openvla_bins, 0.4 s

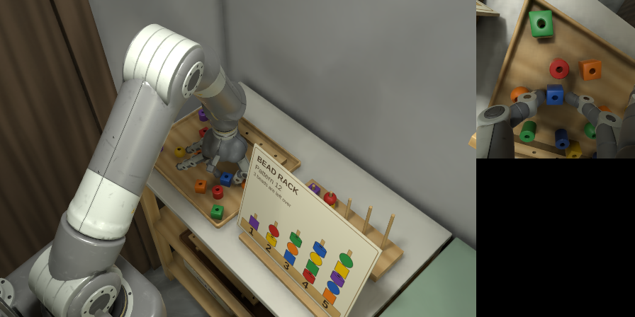R -33 44 1366, 0 62 78, -92 -32 25, 32, tips 0 -29 175, 30 122 159, 0 26 178, -30 125 157. Base. Camera 1116, -5 -64 -77

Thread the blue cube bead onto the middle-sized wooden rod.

128 129 129 128 128 128 18 128 128 129 128 128 128 128 126 128 128 128 128 128 128 128
